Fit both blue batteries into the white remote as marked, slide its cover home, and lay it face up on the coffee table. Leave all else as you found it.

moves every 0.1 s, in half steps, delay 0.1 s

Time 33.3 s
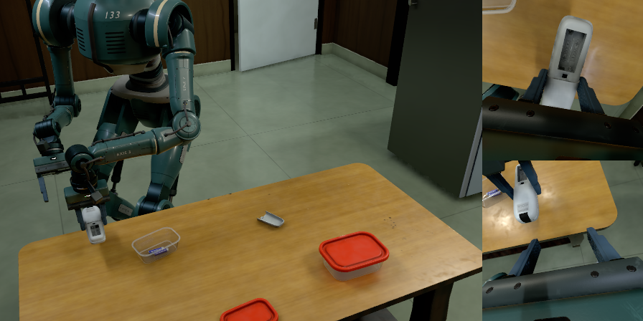C529 R361696538527571435408500461077e336668648 L391706513500600500408500462049e454649555

L494564492500500500500
L498546494
L499534498
L500528500
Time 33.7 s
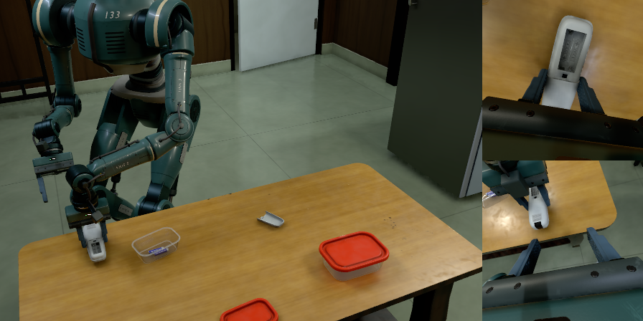C529 R361696538527571435408500461077e337668648 L390719511500600501408501462049e449650556

L500516500
hold
hold
R516474491500502500492 L500502500501500502517
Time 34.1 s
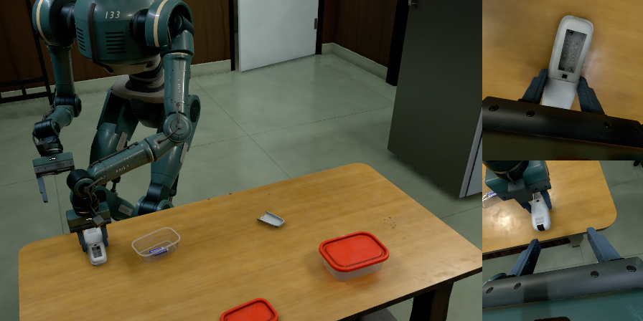C529 R361696538527571435408500461077e337668648 L390721511500600500408500462049e447651557

R533452481e507500470
R556458469e495496449 L501500502
R549482472e496496458
L500500500
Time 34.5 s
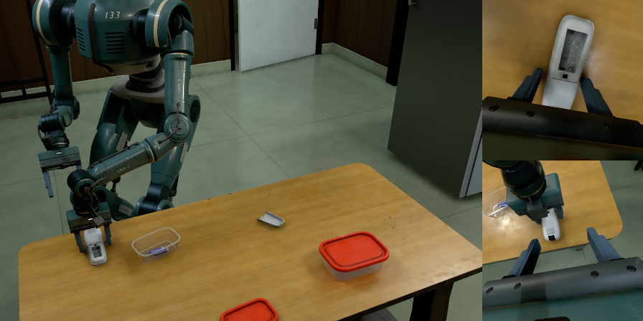C529 R370689533527571435407500462075e338668641 L390722511500600501408500462066e448651557

R503498498
hold
hold
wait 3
R500502500485464531500e493500500 L500484500
